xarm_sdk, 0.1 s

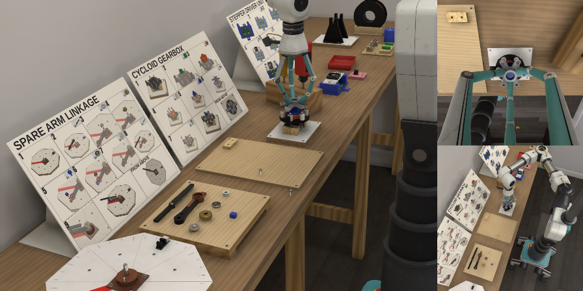R 413 -187 105, 0 0 -100, -47 -88 0, 27, tips 0 -19 199, 17 10 199, -17 10 200. Camera -207 1316 770, 46 -77 -44, -87 -48 -6
arm.set_servo_cartesian([413.3, -186.9, 104.9, 179.8, -0.1, -28.3])
arm.set_gripper_position(130)
arm.move_thumb(0.0, -19.2, 198.6)
arm.move_index(17.5, 10.3, 199.4)
arm.move_middle(-17.1, 10.2, 199.8)

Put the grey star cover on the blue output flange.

arm.set_servo_cartesian([413.7, -187.2, 96.7, 179.9, -0.1, -28.3])
arm.set_gripper_position(58)
arm.move_thumb(0.0, -5.3, 194.6)
arm.move_index(-5.4, 0.1, 190.4)
arm.move_middle(6.0, -2.0, 190.7)
